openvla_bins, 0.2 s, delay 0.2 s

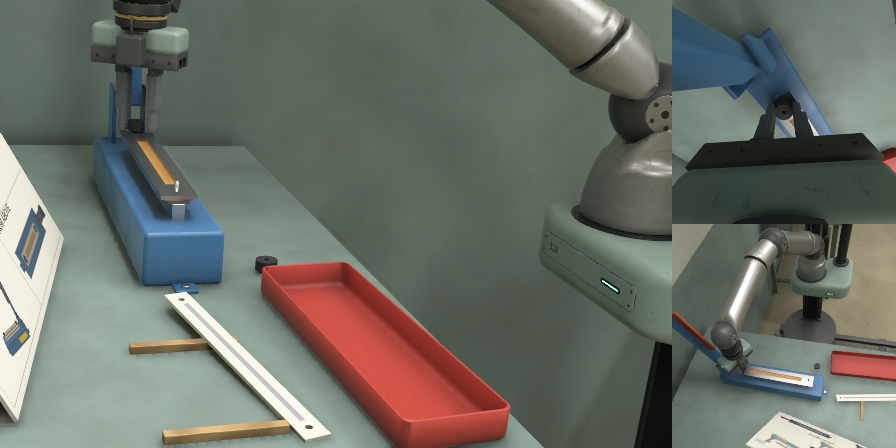R -252 -131 1354, -9 95 31, 98 14 -13, 24. Camera 422, 9 -95 -31

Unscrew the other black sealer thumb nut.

128 128 128 128 131 129 78
